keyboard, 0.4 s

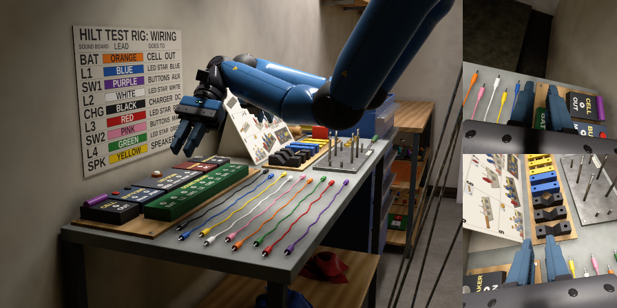R 100 211 1461, 30 67 67, 91 0 -41, 20. L -105 211 1016, -37 67 -64, -90 -10 41, 20. Base. Camera 1236, 0 22 98, 100 1 0

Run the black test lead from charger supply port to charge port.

R> d1 f18 s2 L> d2 f19 s2 l1
